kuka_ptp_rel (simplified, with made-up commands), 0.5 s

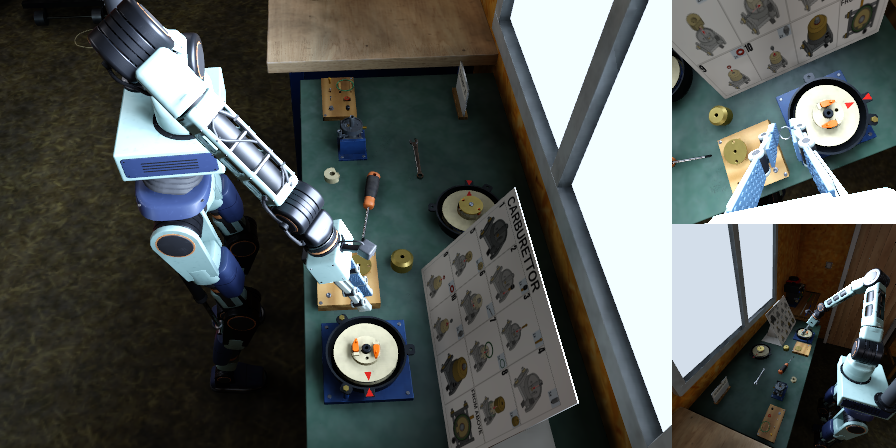R joints 94 44 41 111 -27 20 -29, 359 -421 106, 39 -8 -92, -20 -98 0, 21. Torso joints 444. Camera 252 -1069 1160, 6 62 -78, 99 -10 -1

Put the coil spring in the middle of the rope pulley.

PTP_REL {A1 0.93, A2 6.63, A3 0.13, A4 -13.75, A5 1.26, A6 7.83, A7 -3.96}
GRIP(11.6)
